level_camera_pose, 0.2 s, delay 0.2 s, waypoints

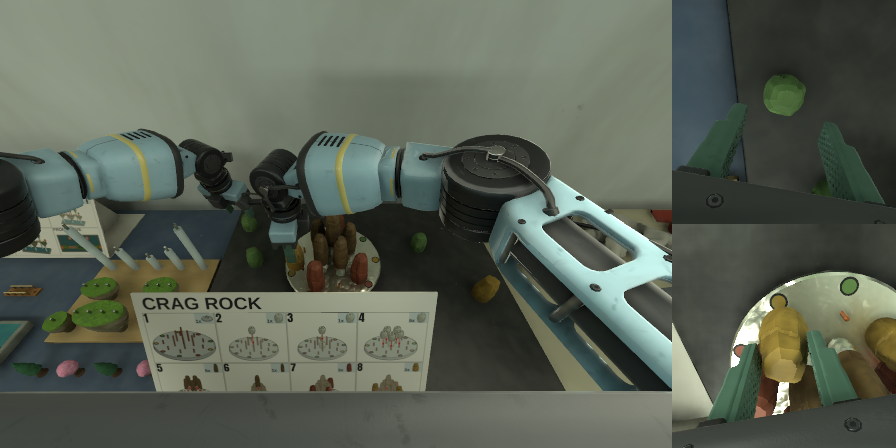R -102 447 348, 0 100 0, -2 0 100, 37. L -280 478 514, 6 97 24, 96 1 -28, 58. Base. Head 0 46. Camera 567, 0 72 70, 100 0 0
R475612337500600500498500600037 L430619379506597524596501472058 B500500500 E500500

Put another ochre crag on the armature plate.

R475613337499600501498499600001 L430619379506597524596501473058 E501499
